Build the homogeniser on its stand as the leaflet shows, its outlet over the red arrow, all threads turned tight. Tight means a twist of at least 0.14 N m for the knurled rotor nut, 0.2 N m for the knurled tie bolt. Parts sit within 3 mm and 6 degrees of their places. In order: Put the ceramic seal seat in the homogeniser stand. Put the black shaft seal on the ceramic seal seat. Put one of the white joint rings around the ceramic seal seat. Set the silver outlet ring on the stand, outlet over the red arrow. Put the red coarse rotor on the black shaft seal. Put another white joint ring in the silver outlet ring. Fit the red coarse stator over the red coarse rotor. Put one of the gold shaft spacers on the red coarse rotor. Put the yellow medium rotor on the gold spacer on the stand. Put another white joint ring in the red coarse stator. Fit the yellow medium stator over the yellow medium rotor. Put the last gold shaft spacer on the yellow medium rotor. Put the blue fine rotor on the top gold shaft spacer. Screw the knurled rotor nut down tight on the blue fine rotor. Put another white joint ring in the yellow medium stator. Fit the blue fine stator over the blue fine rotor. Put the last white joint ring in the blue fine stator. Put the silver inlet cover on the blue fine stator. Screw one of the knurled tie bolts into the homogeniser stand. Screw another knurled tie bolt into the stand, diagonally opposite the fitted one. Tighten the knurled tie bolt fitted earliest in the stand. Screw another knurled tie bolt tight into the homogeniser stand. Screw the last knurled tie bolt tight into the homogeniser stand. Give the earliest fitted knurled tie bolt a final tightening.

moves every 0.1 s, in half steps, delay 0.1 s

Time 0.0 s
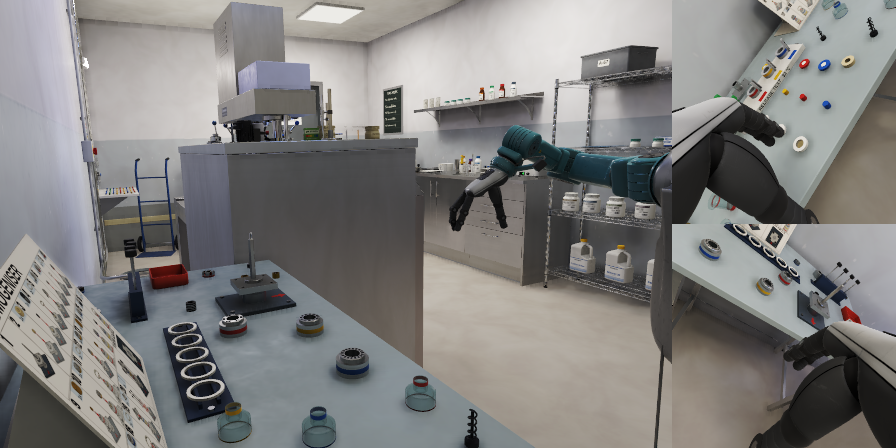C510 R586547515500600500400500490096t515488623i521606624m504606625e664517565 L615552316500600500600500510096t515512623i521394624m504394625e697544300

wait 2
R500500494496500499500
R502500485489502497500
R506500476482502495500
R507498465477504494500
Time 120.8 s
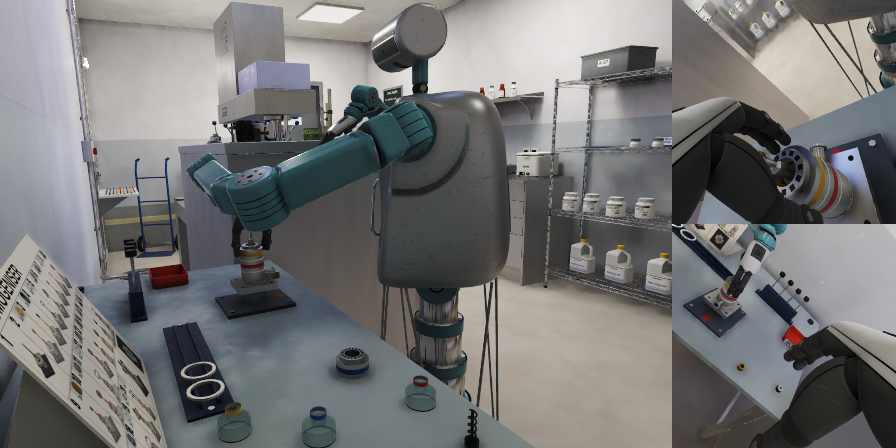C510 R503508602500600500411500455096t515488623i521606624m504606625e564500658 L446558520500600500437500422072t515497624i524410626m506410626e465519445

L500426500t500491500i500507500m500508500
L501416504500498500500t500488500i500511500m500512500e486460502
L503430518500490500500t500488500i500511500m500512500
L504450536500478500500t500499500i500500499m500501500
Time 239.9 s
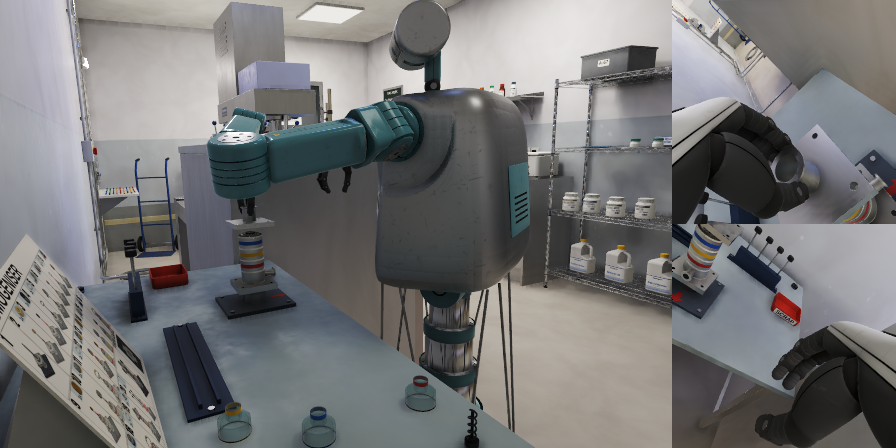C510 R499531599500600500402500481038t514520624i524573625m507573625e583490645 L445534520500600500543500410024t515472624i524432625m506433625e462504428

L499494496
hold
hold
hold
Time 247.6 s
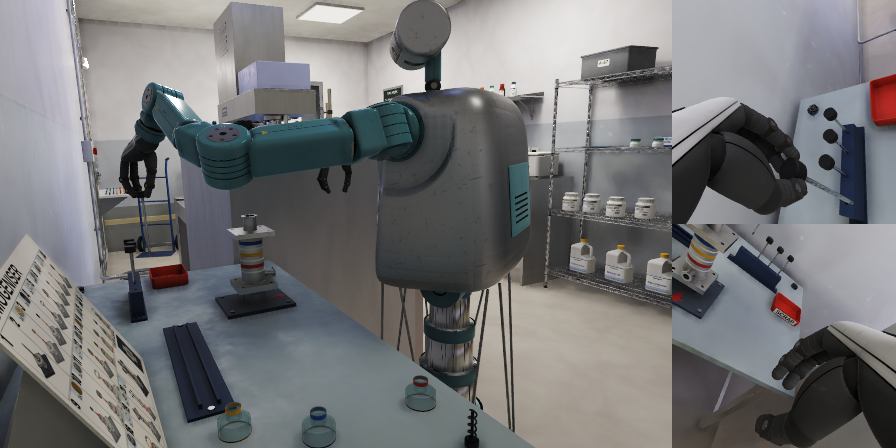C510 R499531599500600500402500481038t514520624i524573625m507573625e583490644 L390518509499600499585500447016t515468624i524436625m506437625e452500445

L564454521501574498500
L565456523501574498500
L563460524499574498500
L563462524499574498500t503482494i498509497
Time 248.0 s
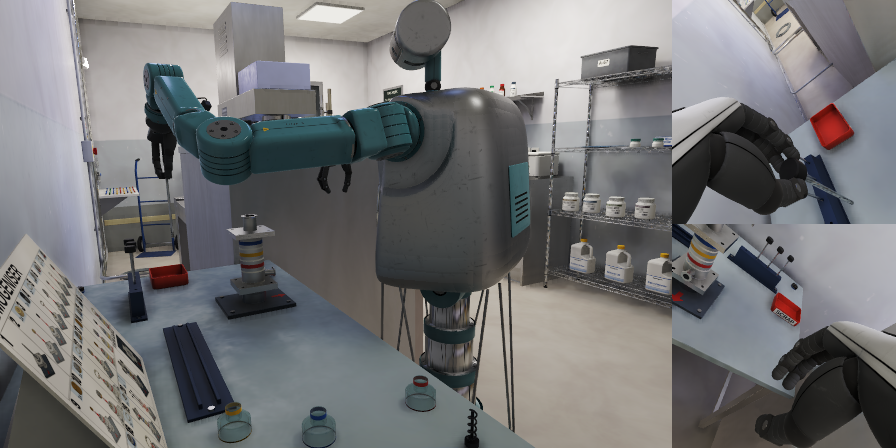C510 R499531599500600500402500481038t514520624i524573625m507573625e583490644 L403508513499600500546501411016t515468624i524436625m506437625e452497446

L563466524499572498500
L565468523499574498500
L565470523499574498500
L563474524499574498500e491484542
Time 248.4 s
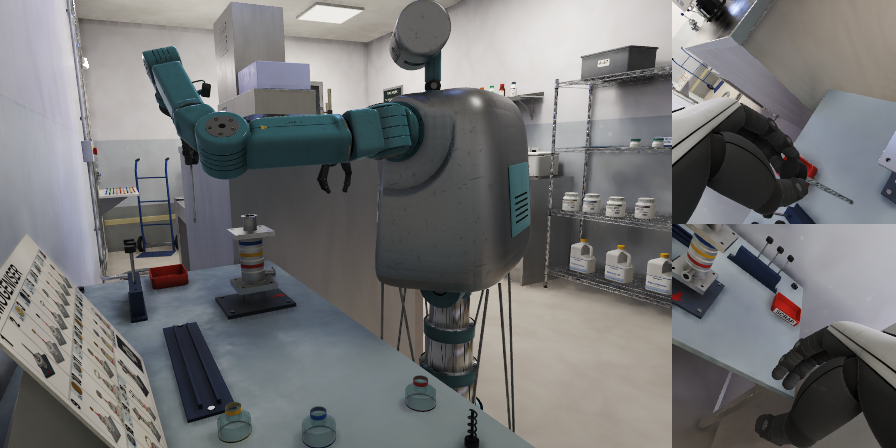C510 R499531599500600500402500481038t514520624i524573625m507573625e583490644 L416501518499600500495500400016t516468624i524436625m506437625e450495453

L563478524499572498500e492474538
L562482522499572498500e494464531
L562488520499570498500e497466526
L555498518499562498500e498468521
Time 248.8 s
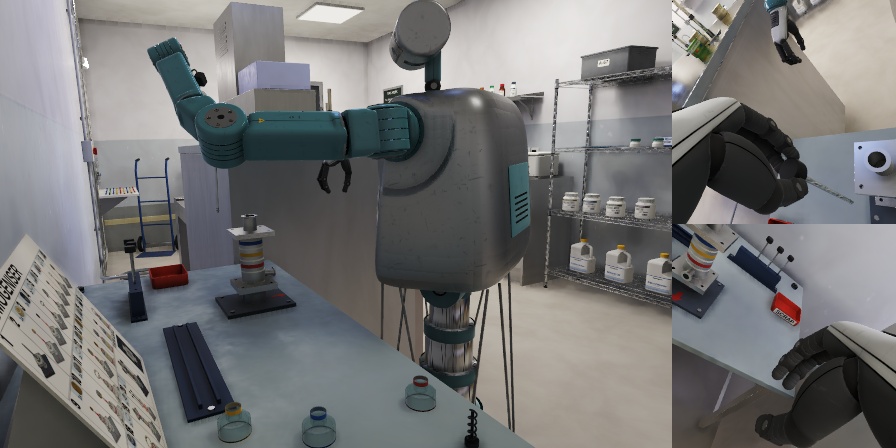C510 R499531599500600500402500481038t514520624i524573625m507573625e583490644 L430496522499600500446500416016t516468624i524436625m506437625e448489460

L542510515499548498500e500482515
L528522511500532500500e502492499
L518528505500520500500e501500496
Le500498494
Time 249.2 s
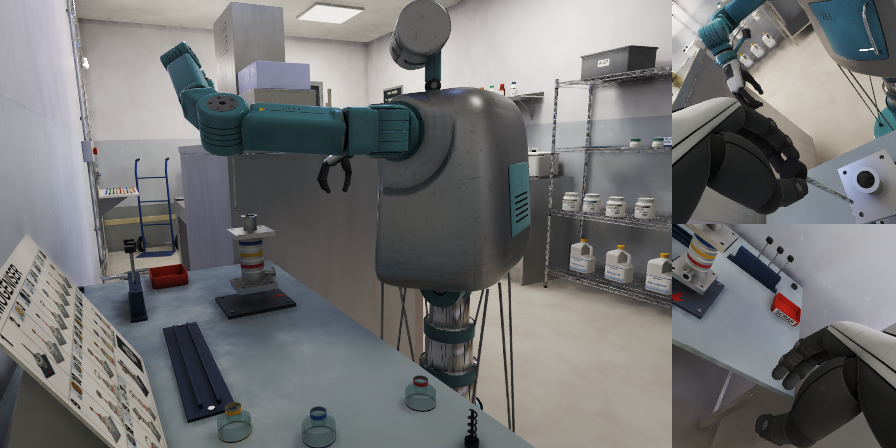C510 R499531599499600500402499481038t514520624i524573625m507573625e583490644 L437498525499600500423499436016t516468624i524436625m506437625e448486461

hold
L498500501
hold
hold
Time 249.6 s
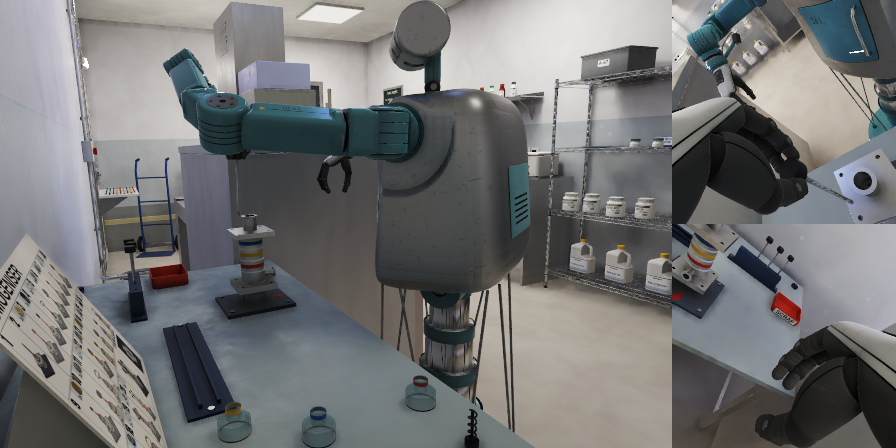C510 R499531599500600500402500481038t514520624i524573625m507573625e583490645 L438501525500600500421500439016t516468624i524436625m506437625e449486461

hold
L489510497503500497500
L479520491505500496500
L474522489505500496500
L477520492503500497500
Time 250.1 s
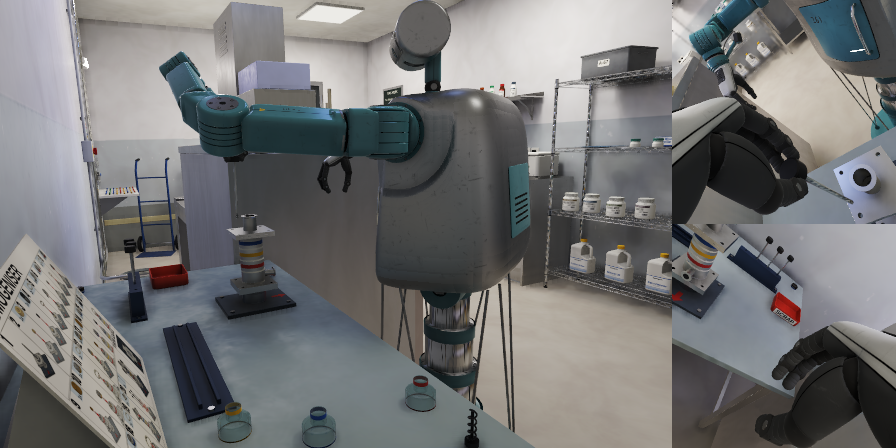C510 R499531599500600500402500481038t514520624i524573625m507573625e583490645 L435503524501600502421502439016t516468624i524436625m506437625e448488460

L486518496501500498500
L496516499t501482494i498510497
L500514500
L500516500
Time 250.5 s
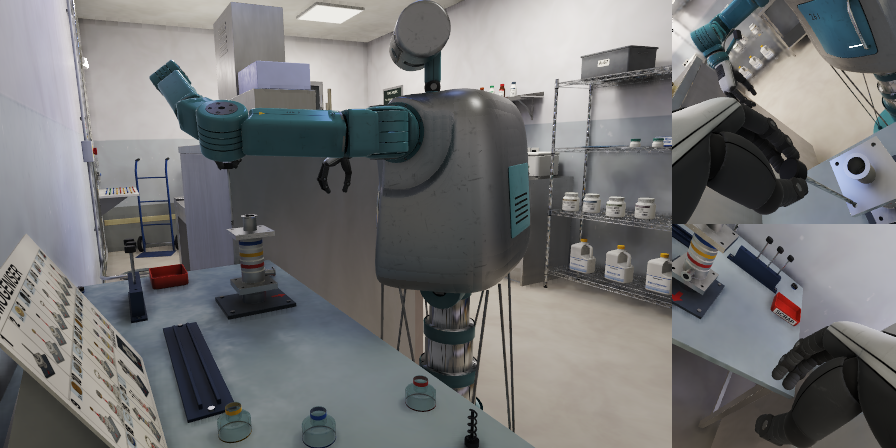C510 R499531599500600500402500481038t514520624i524573625m507573625e583490645 L433507524503600503421504439017t516468624i524436625m506437625e448489460

L500516500
L500516500
L500510500
hold
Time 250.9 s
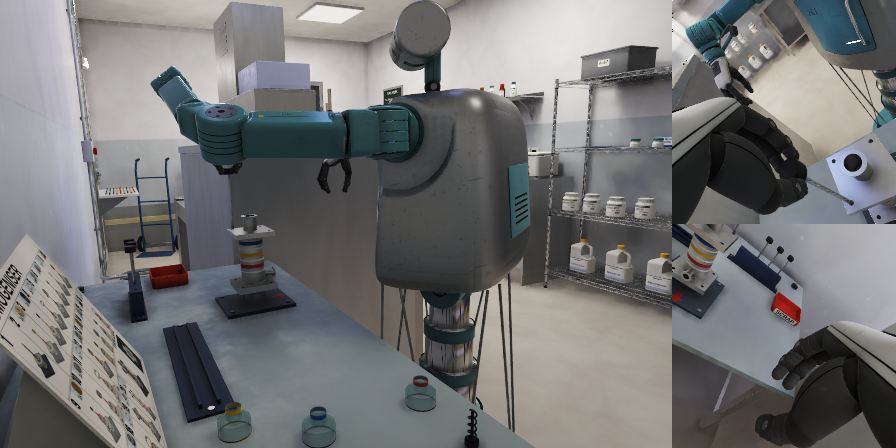C510 R499531599500600500402500481038t514520624i524573625m507573625e583490645 L433510524503600503421504439017t516468624i524436625m506437625e449491459

hold
L500522500
L500548500
L500572500
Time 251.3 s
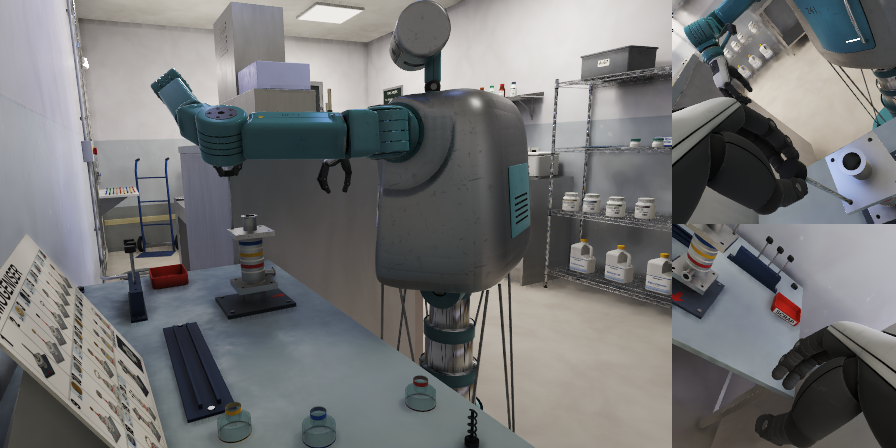C510 R499531599499600500402499481038t514520624i524573625m507573625e583490645 L433513524503600503421504439017t516468624i524436625m506437625e449493458

L498586501
L498592501
L500586500e506528486
L500570500
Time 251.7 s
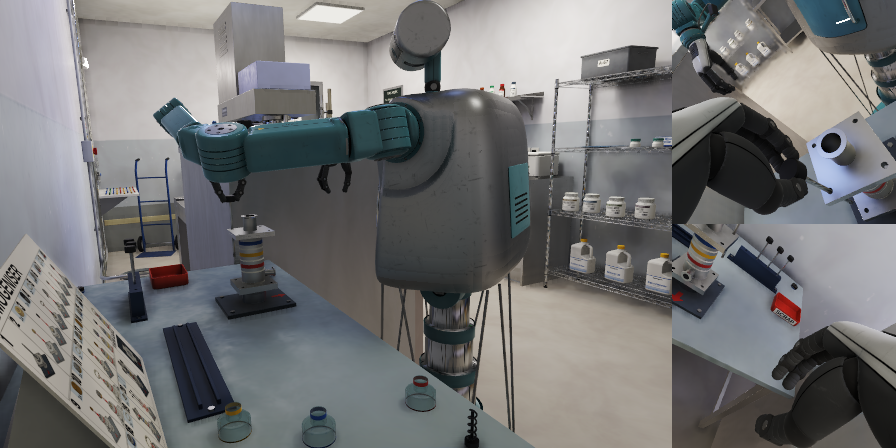C510 R499531599500600500402500481038t514520624i524573625m507573625e583490645 L433529524503600503421504439017t516468624i524436625m506437625e450500456

L500548500502500501500
L500526500
hold
hold
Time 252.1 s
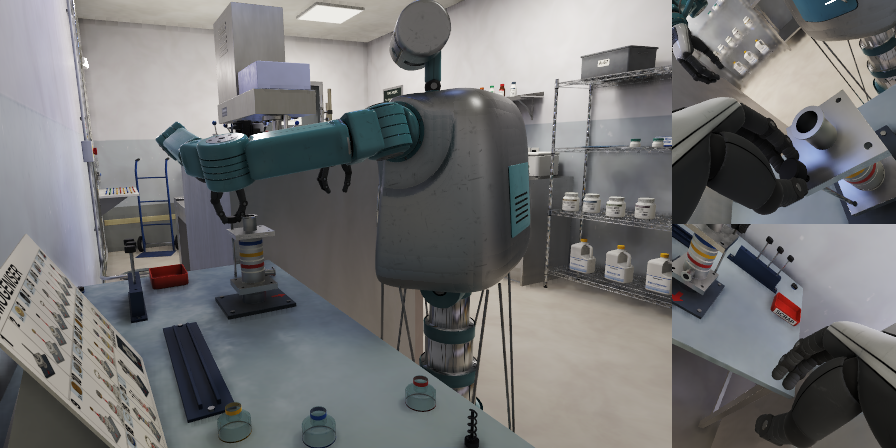C510 R499531599500600500402500481038t514520624i524573625m507573625e583490645 L433540524502600504421504439017t516468624i524436625m506437625e451503454

hold
L501498502498500501500
L501498502496500499500
hold
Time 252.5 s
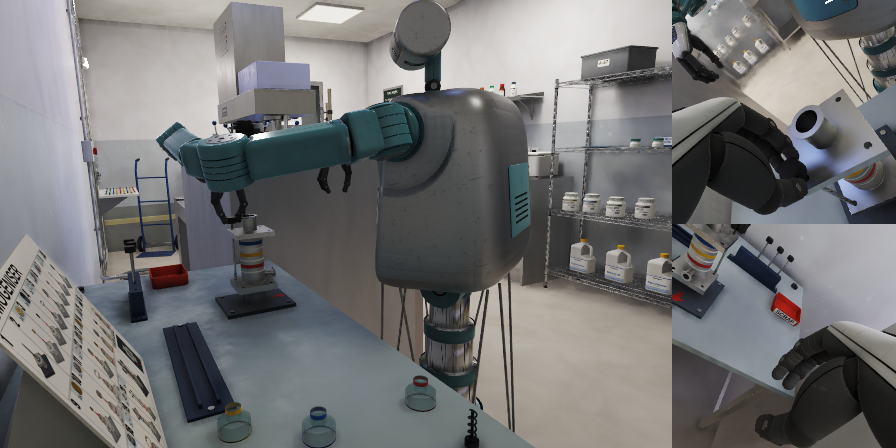C510 R499531599500600500402500481038t514520624i524573625m507573625e583490645 L433540524502600503421504439017t516468624i524436625m506437625e450503454

L500500500498500501500
L500500500
hold
hold
L500504500
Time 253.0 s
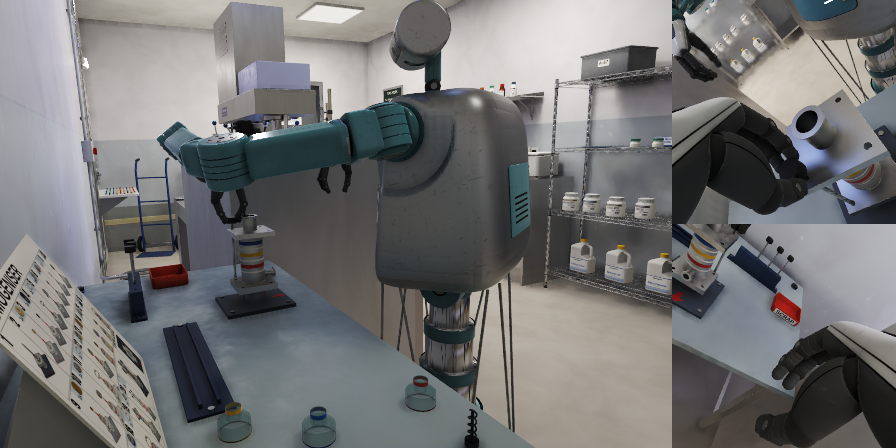C510 R499531599500600500402500481038t514520624i524573625m507573625e583490645 L433540524502600502421503439017t516468624i524436625m506437625e450503455

L500510500
L500514500
L500512500
L500508500
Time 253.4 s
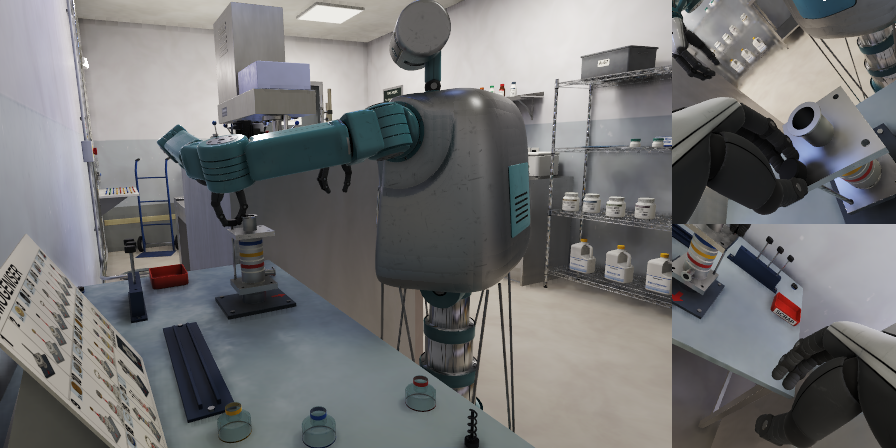C510 R499531599500600500402500481038t514520624i524573625m507573625e583490645 L433542524502600502421503439017t516468624i524436625m506437625e450504455

hold
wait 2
Lt500491498i499505499m500504499
Lt499500500i500501500m500501500
Lt500501500i500499500m500499500
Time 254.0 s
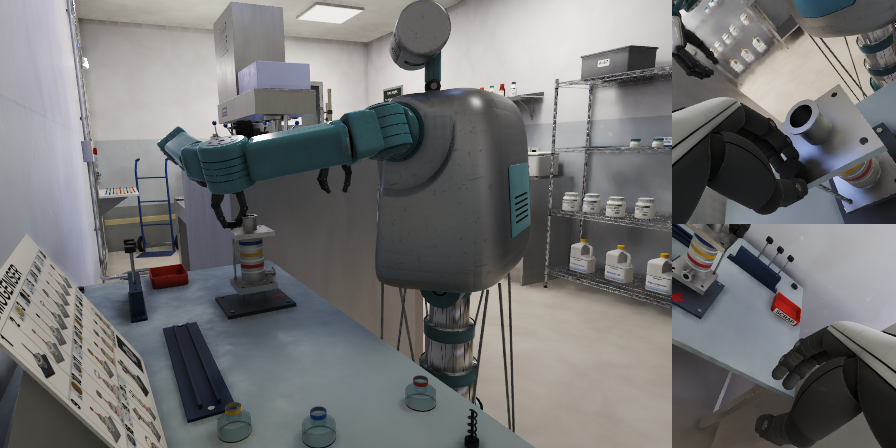C510 R499531599500600500402500481038t514520624i524573625m507573625e583490645 L433543524502600502421503439018t516469624i524435625m506437625e450504454

Lt500501500i500498500m500498500
Lt500501500i500498500
Lm500499500
hold
Li500501500
L502502499498476501500i500502500
L504504501495432504500
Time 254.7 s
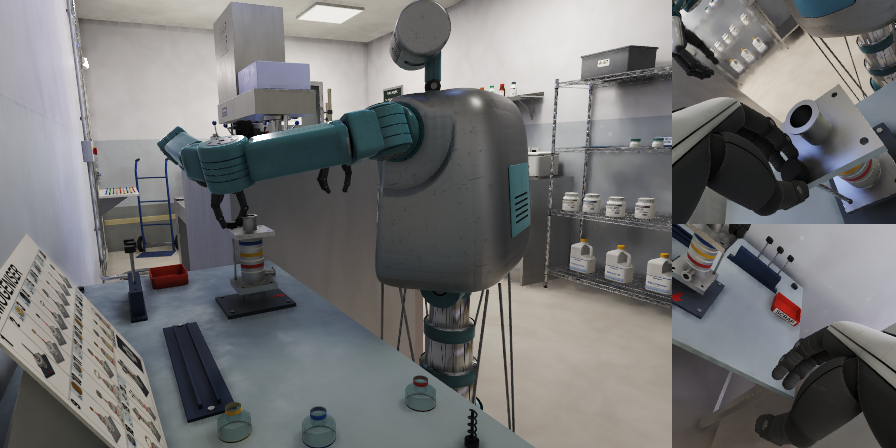C510 R499531599500600500402500481038t514520624i524573625m507573625e583490645 L433543524502600502421503439022t515471624i524433625m506434625e450504454

L504504499495398504500
L504502499499388502500
L502500499502388501500t501499499
L502500499502394501500e527478442
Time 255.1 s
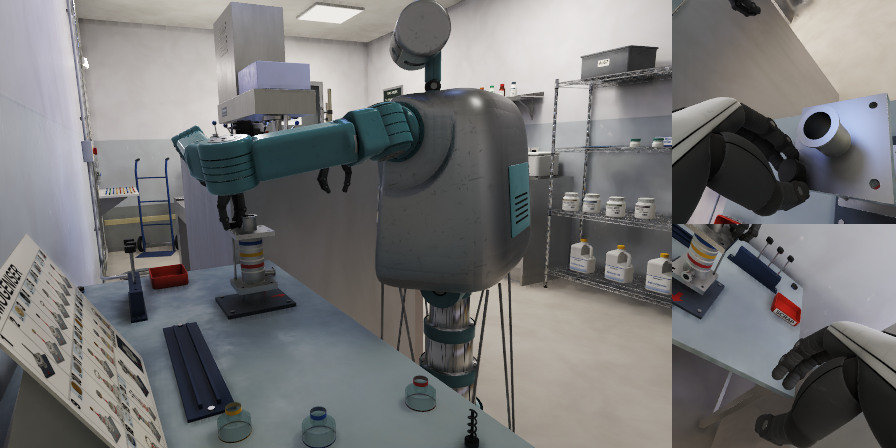C510 R499531599499600500402499481038t514520624i524573625m507573625e583490645 L433544524500600499481499402022t515471624i524435625m506434625e457503436

L502498499502400499500t500496500i500504500m501503500
L502498501502402499500t499502500i499500500m501504500
L501498502502408501500t500499500i499502500m500501500e499510502
L498500501502470501500t501489496i499505498m500506497
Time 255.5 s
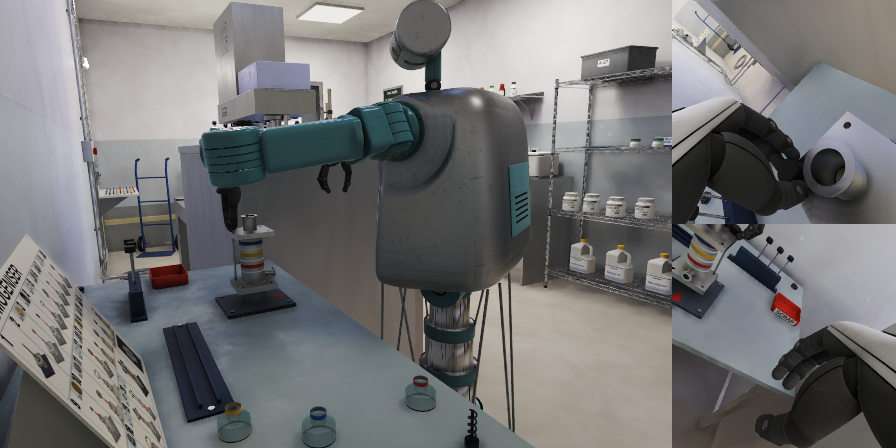C510 R499531599499600500402499481038t514520624i524573625m507573625e583490644 L434543524500600499543499410020t515471624i524436626m507435626e459500431

L498500499500546500500t502479493i499511496m499510495
L498500499499588498500t502478493
L498498499500598500500i498510497m499510496
L498498501502602499500t500479493i498511497
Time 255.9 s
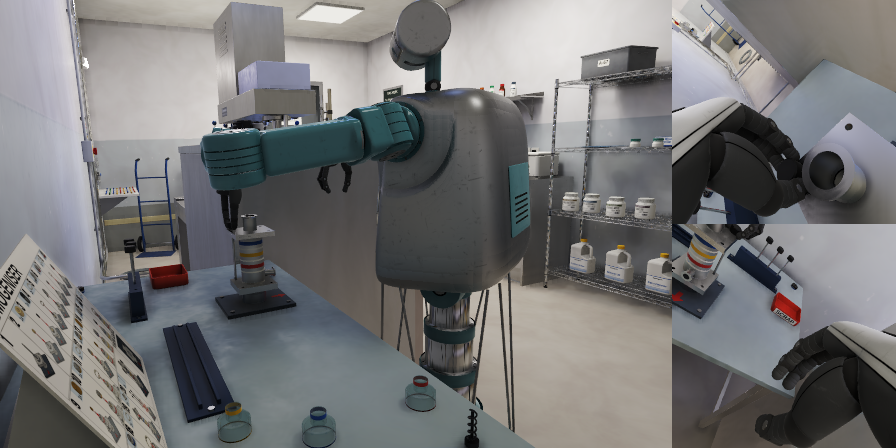C510 R499531599499600500402499481038t514520624i524573625m507573625e583490645 L434544524500600499530499405016t517468623i524437625m506436625e459501432

L498498501502610499500
L497498503502620499500t500484494i499509497m500508497
L499498502500626500500t500494498i499503499m500503499
L499498504500616500500t500501500i500499500m500499500
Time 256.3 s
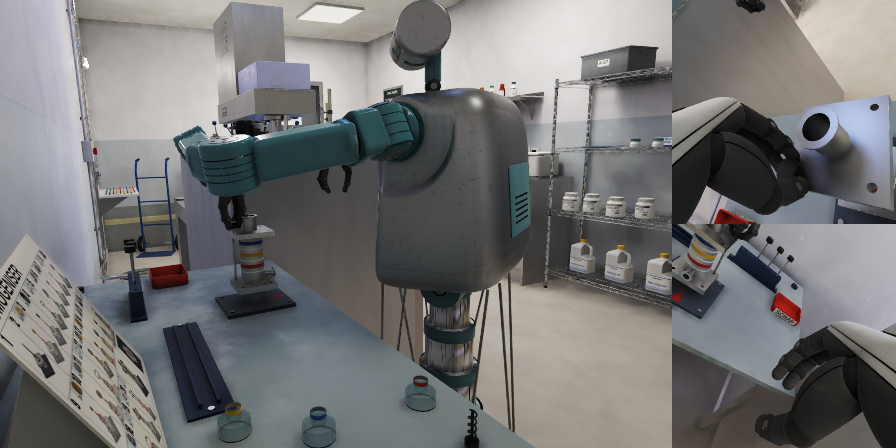C510 R499531599500600500402500481038t514520624i524573625m507573625e583490645 L433544523499600500445499416016t517468623i524437625m505436625e452505448

L501498504499536498500t500501500i500498500
L501498502500444500500t499501500m500498500e513496451
L501500498500390500500m500499500
L501500498502378499500
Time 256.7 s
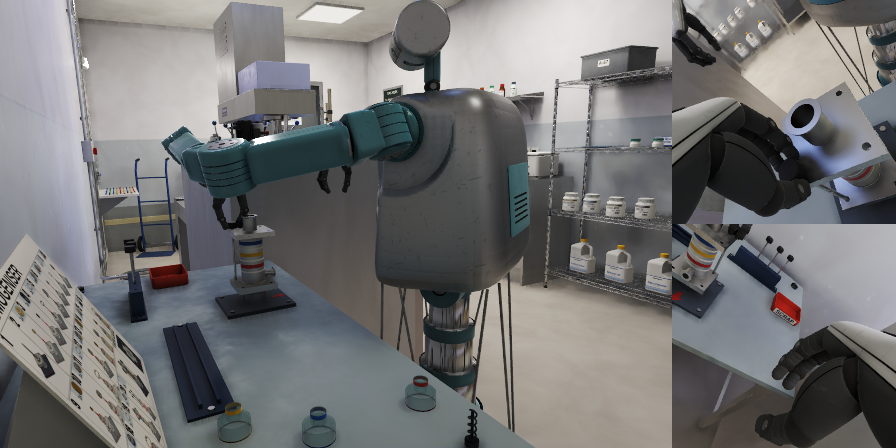C510 R499531599500600500402500481038t514520624i524573625m507573625e583490645 L433543524499600499433499426021t517471624i524435625m505435625e452505450

L502498501502384499500
L501498502502394499500i499500500
L501498502502400501500t498502500m501504500
L502500501502402499500
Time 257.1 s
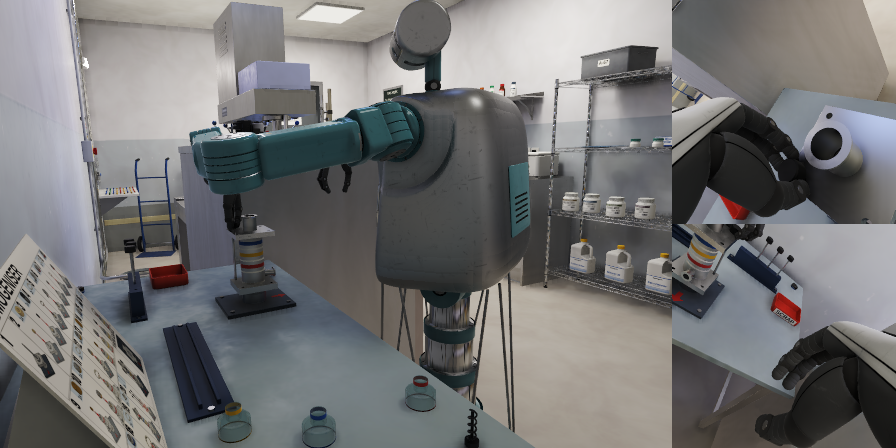C510 R499531599500600500402500481038t514520624i524573625m507573625e583490645 L433543523500600499518499402021t516471624i524434625m505434625e459502432

L502500501502410499500m501504500e500518506
L500500500502472499500t500497500i500502500m500501499
L499500498500548500500t501487497i500506498m500506497
L499500498500592500500t502478493i499510497m499510495
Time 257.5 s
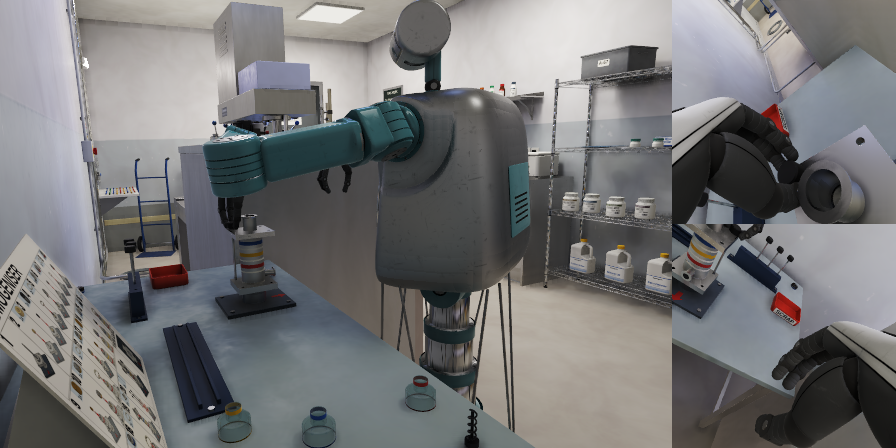C510 R499531599500600500402500482038t514520624i524573625m507573625e583490645 L434543524500600500552500415021t515471624i523435625m506436625e459504432

L498500501500602500500t502478492i499510496m499511495
L498500501500606500500i498511497m499512495
L499498502500614500500t501479493i498511497
L499498502500620500500t501485495i499508498m500508497
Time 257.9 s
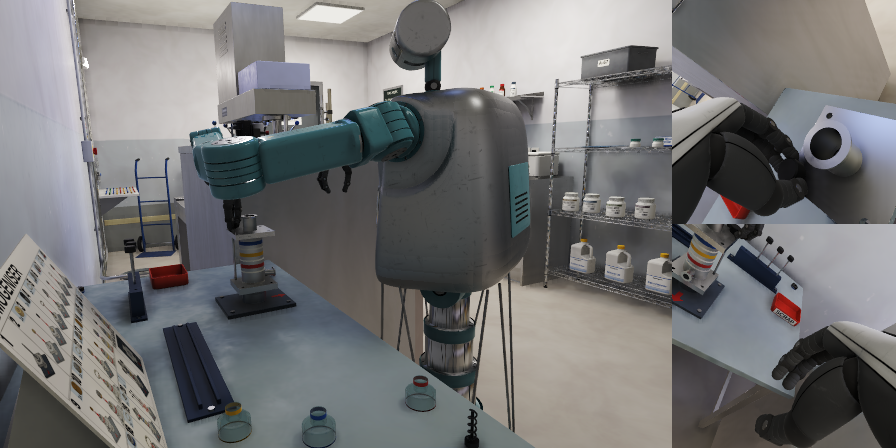C510 R499531599499600500402500481038t514520624i524573625m507573625e583490645 L433543523500600499491499400016t516468623i524436624m505437624e457505436

L501500502500624500500t500495499i500502499m500502499
L501498502500604500500t500500499i500499500m500499500
L501498502498518501500t499500500m500499500
L502500499498428501500
